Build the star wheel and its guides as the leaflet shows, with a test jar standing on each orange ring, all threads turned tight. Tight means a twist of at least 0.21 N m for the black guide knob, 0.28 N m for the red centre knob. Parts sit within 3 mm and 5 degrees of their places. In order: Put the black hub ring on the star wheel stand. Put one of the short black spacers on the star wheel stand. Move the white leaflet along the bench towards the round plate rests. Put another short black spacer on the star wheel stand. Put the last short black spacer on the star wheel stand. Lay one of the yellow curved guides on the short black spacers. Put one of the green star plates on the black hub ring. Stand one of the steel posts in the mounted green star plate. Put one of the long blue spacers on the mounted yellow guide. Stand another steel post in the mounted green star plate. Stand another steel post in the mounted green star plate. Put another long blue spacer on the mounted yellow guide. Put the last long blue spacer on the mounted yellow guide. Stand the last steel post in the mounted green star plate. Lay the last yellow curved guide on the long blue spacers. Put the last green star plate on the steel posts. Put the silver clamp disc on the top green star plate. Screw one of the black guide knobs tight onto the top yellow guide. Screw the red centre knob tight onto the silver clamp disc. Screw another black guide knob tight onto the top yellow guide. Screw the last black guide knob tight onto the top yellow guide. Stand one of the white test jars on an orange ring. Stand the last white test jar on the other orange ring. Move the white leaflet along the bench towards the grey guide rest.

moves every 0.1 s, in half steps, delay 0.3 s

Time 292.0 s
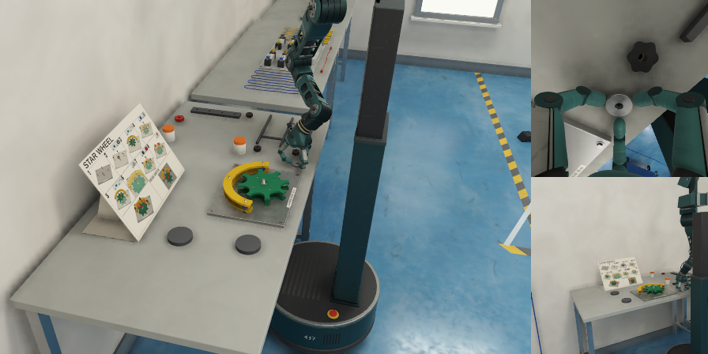C534 R542761665500600500599500484041t500471636i525514636m476514636e541676719

hold
Rt500504500i495497500m504498500
hold
Rm504497500
Rt500505500i495497500m504497500
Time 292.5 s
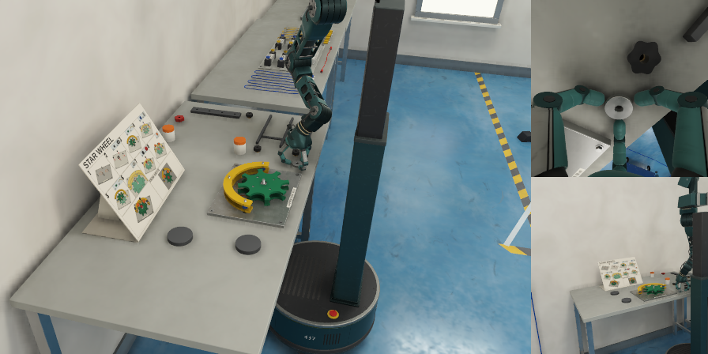C534 R542762665500600500599500484046t500468637i527516637m473516636e540677719

Ri499500500m504497500
Rt500501499i497498498m503498498
Rt500505496i490494494m509495494
Rt500510493i484491489m515491489
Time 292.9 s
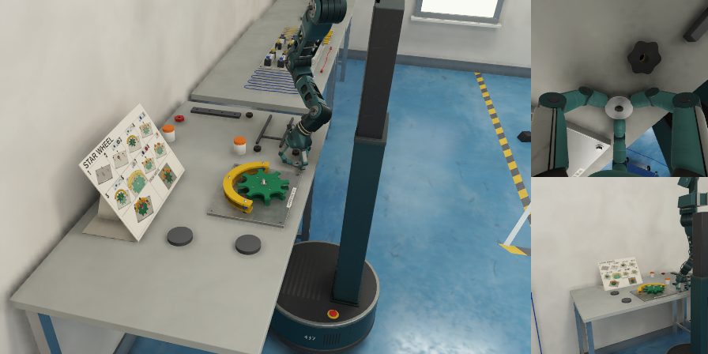C534 R542762665500600500599500484036t500473637i522513637m477513637e540677719

Rt500512493i483490488m516491489
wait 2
R499480497
R498460489
R494450469499500502500
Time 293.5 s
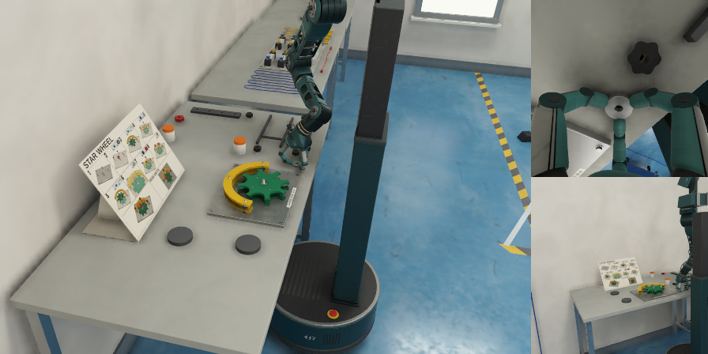C534 R542762665500600500599500484034t500474636i521512636m478512636e540677719

R488452449499498504500
R480456429501498506500
R468460418501498506500
R455464412
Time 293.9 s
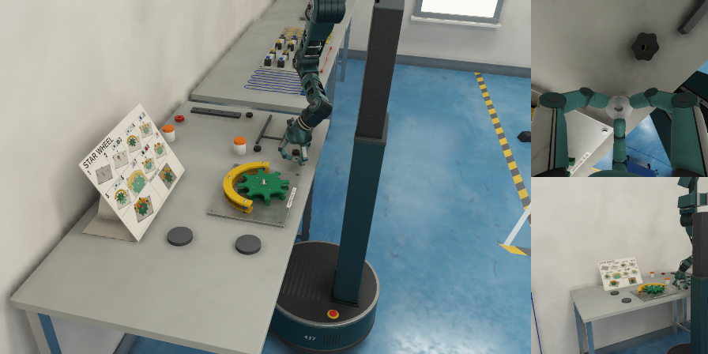C534 R541754661499600500599501485034t500474636i521512636m478512636e549677721

R448468412
R443470416500496500500
R442472418
R439474418499496497500
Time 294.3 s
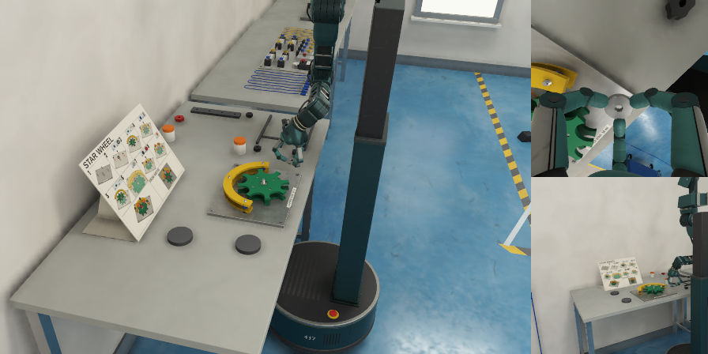C534 R533746644496600500599504486034t500474636i521512636m478512636e564685708

R438478420499496497500
R437486424499496497500
R443496431499496497500
R458512451
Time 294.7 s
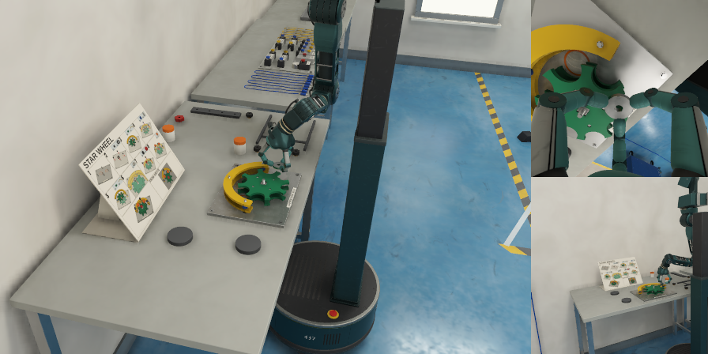C534 R521740626498600500599502488034t500474636i521512636m478512636e566694687

R477524473498498499500
R492518490
R498506499
hold
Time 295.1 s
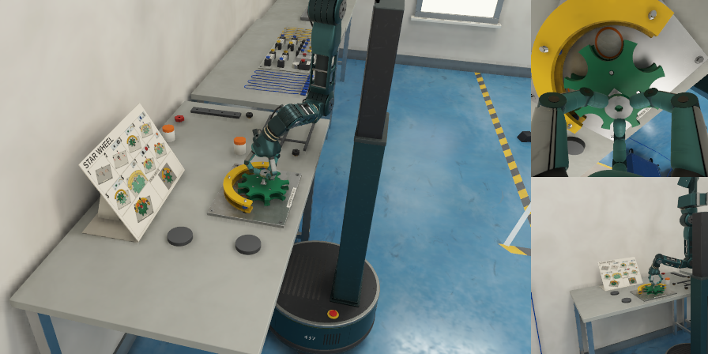C534 R510741614500600500600500491034t500474636i521512636m478512636e559696670

hold
R501508498
R499516497502500501500
R501520498
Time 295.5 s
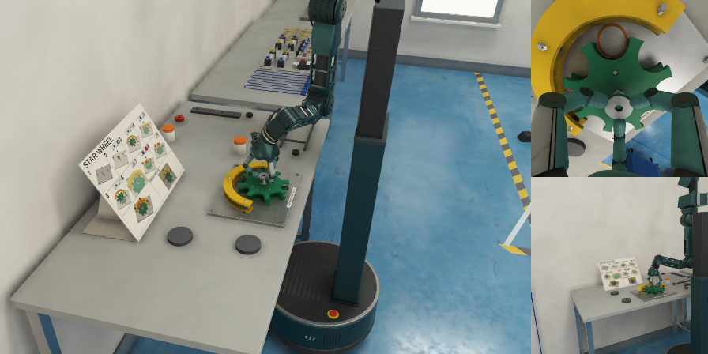C534 R510743613500600500600500491034t500474636i521512636m478512636e559696669

R500518500
R503520499
R501518498
R501512498
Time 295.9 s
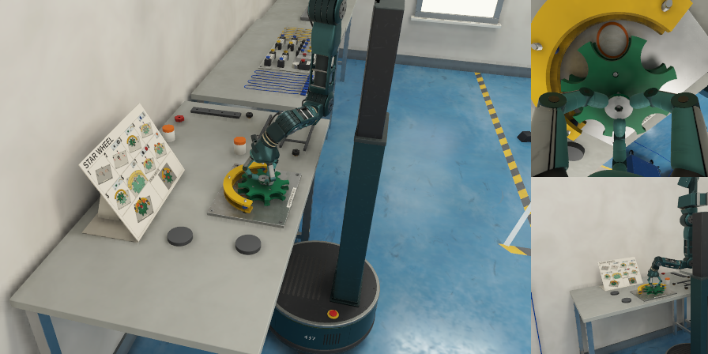C534 R510746613500600501600501491034t500474636i521512636m478512636e559696669

hold
hold
Rt500506497i491495495m508495496
Rt500501500i499500500m501500500
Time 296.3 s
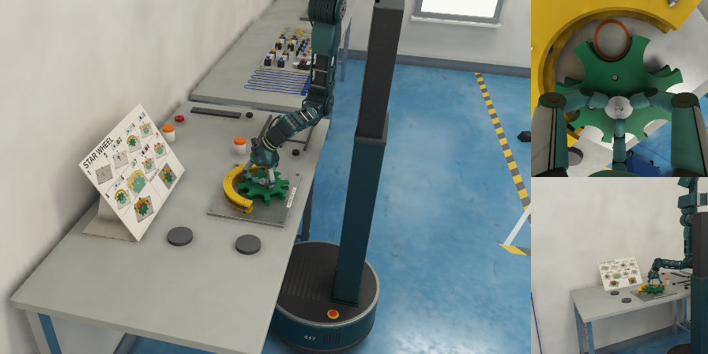C534 R510749613499600500600501491034t500474636i521512636m478512635e559696669

Rt500499500i501500500m499500500
Rt500498500i501501500m498501500
Rt500498500i501501500m498501500
Rt500497500i502501500m498501500
Rt500495502i506504501m495503501
Ri507504501
Ri507504501
Rt500497502i505503501m497502501
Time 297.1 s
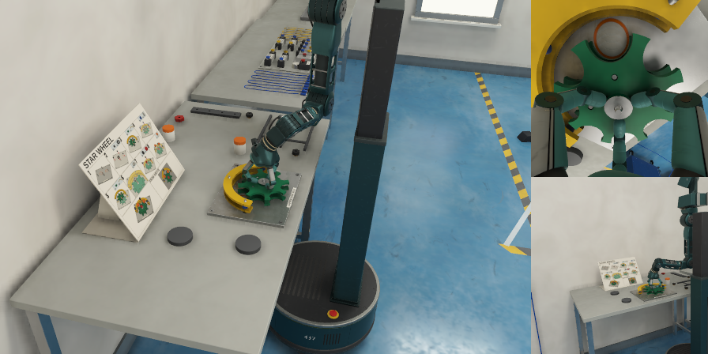C534 R510749613500600500600500491040t500470636i524514636m476514636e559696669

hold
Ri502501501m498501501
R499492502
R499472502i500500501
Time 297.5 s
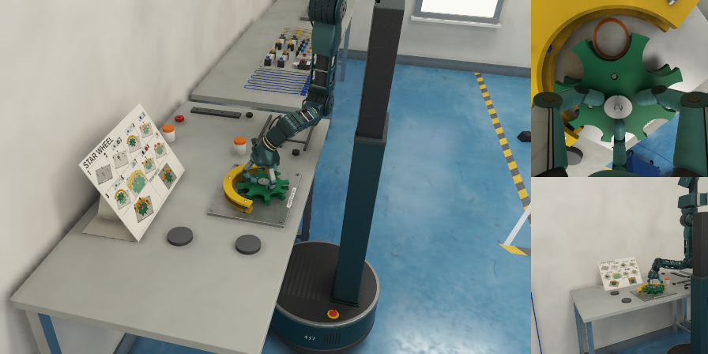C534 R510749613499600500600501491050t500467637i530518637m472516637e559696669

R500456500t500500499i498499500
R500452500t500501499m501500500
R500464500i498499500
R500482500t500501500
hold
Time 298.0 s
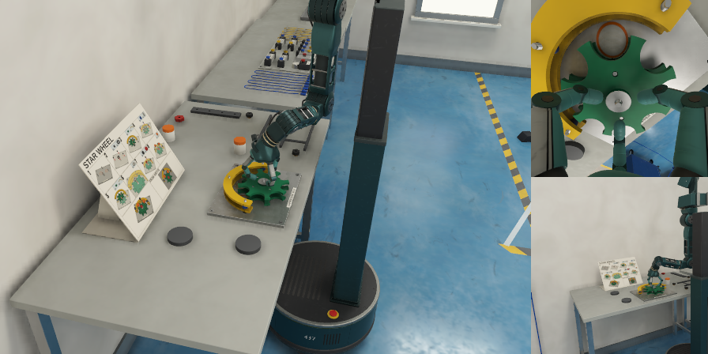C534 R510744613500600500600501491052t500466638i531518637m471517637e559697669

hold
hold
hold
hold
Rt500494505i505503505m495503505
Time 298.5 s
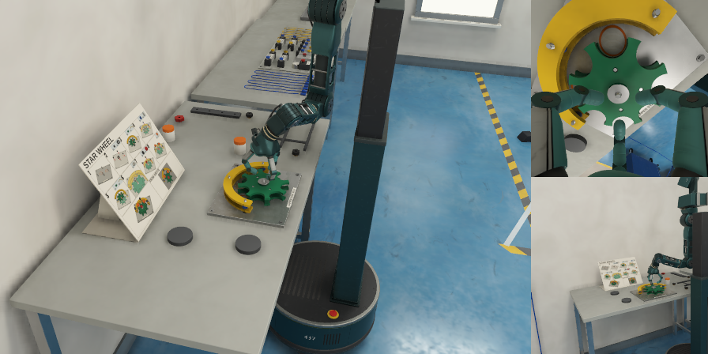C534 R510739613500600500600500491049t500467638i529517637m471517637e558697668

Rt500481513i518511514m481511514
Rt500464515i529517515m470517515
Rt500459509i534519509m466519509
Rt500470502m477513503
Rt500483499i516509499m484509499
hold
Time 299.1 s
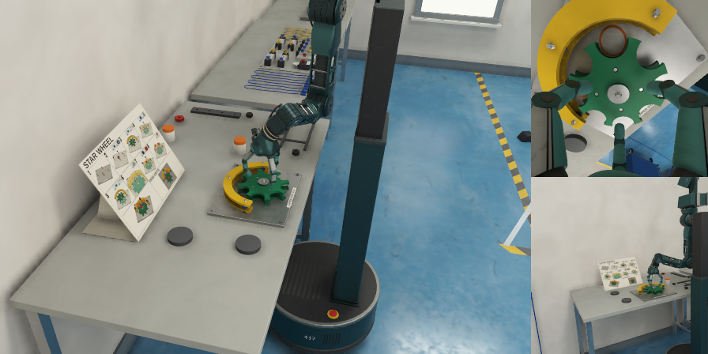C534 R510739613500600500600500491103t500440653i552530653m448530652e558697668

hold
hold
R478498514500508500500t500506500i497498500m503498500
R457496532499518502500t500512500i492496500m508496500
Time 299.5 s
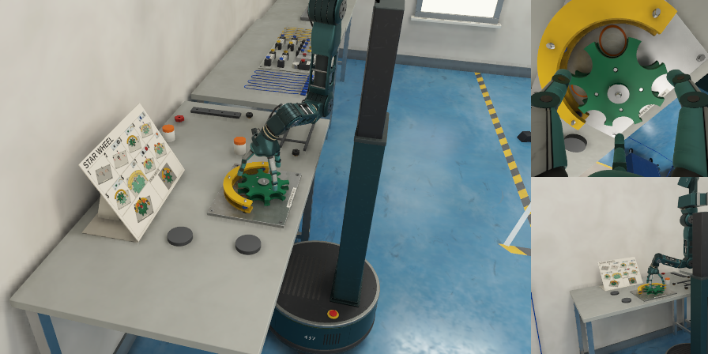C534 R510739613500600500600500491148t500415653i573542652m427542652e558697668

R438498550499528502500t500511499i490494500m510494500
R426502564499534502500t500509500i490494500m510494500
R421506575500536500500t500506500i490494500m510494500
R424506581503536499500t500505500i490494500m510494500
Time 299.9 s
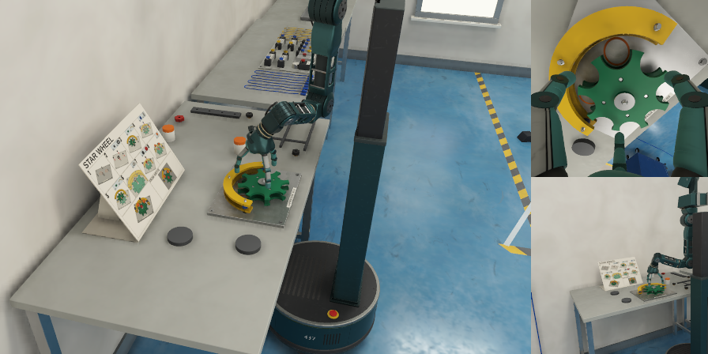C534 R504739617499600500598501483138t500424653i567539653m433539653e558697667

R426504585504536501500t500505500i490494500m510494500
R427502588504536501500t500506500i490494500m510494500
R432502591504534501500t500507500i490494500m510494500
R436502592503534502500t500508500i490494500m510494500
